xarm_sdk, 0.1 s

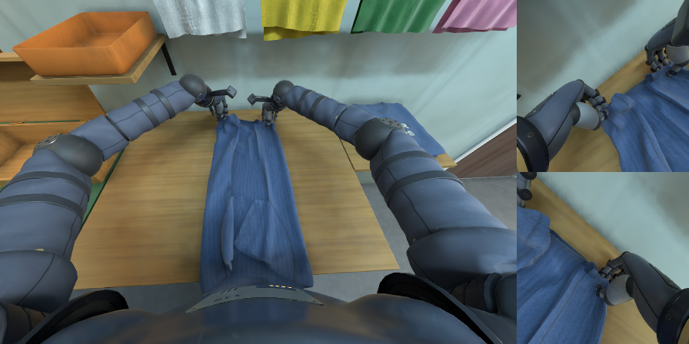R 737 -71 817, -5 6 -100, 99 15 -4, 12, tips 16 37 122, 21 61 124, 4 67 124, -12 64 122, -28 66 110. L 711 107 880, 8 -9 -99, -99 14 -9, 0, tips 15 -45 121, 21 -58 125, 4 -56 124, -12 -53 122, -28 -55 109. Base. Head -3 54. Camera 122 -3 1317, 58 -3 -81, -5 -100 0
right.set_servo_cartesian([736.6, -70.7, 817.1, -177.7, -3.6, 98.7])
right.set_gripper_position(109)
right.move_thumb(16.1, 36.8, 121.9)
right.move_index(21.1, 61.4, 123.9)
right.move_middle(4.3, 66.7, 124.0)
right.move_ring(-12.1, 64.1, 122.0)
right.move_little(-27.8, 65.9, 109.6)
left.set_servo_cartesian([711.4, 107.2, 880.3, -174.8, -4.5, -98.8])
left.set_gripper_position(0)
left.move_thumb(15.1, -45.0, 121.1)
left.move_index(20.7, -58.3, 124.9)
left.move_middle(4.3, -56.1, 124.3)
left.move_ring(-12.3, -52.7, 121.7)
left.move_little(-28.1, -54.9, 108.9)
base.move(0.0, 0.0, 0.0)
head.move(-2.8, 54.5)

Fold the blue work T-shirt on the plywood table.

right.set_servo_cartesian([736.0, -71.4, 814.1, -177.4, -3.6, 98.6])
right.set_gripper_position(0)
right.move_thumb(16.5, 46.1, 118.9)
right.move_index(20.6, 56.1, 122.9)
right.move_middle(4.3, 62.8, 123.9)
right.move_ring(-12.1, 61.3, 122.0)
right.move_little(-27.8, 63.4, 109.6)
left.set_servo_cartesian([711.8, 107.1, 880.1, -174.8, -4.5, -98.8])
left.move_thumb(17.2, -54.6, 117.0)
left.move_index(20.1, -48.0, 121.1)
left.move_middle(4.6, -53.6, 122.9)
left.move_ring(-12.3, -52.6, 121.7)
left.move_little(-28.0, -54.9, 108.9)
head.move(-2.7, 54.5)
